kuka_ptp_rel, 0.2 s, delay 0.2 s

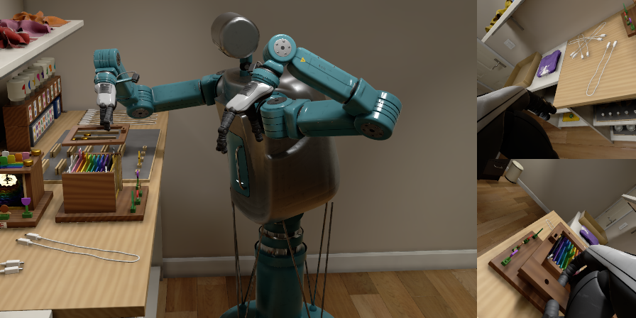R joints 90 20 -45 95 82 -89 -10, 536 -25 165, 5 6 -100, 25 97 7, 10, tips 18 30 106, 18 66 108, 6 45 62. L joints 92 123 -32 130 104 -91 39, 297 469 246, 0 0 -100, -91 -42 0, 96, tips 15 12 123, 21 -106 124, 4 -106 125. Torso joints 178. Base. Camera 737 1797 638, -30 -91 -30, -95 31 1

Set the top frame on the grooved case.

R: PTP_REL {A1 0.92, A2 -5.47, A3 -2.12, A4 -5.89, A5 -2.71, A6 2.60, A7 -0.73}
R: GRIP(0.0)
L: PTP_REL {A1 -0.05, A2 -0.04, A3 0.06, A4 0.01, A5 -0.01, A6 -0.02, A7 0.05}
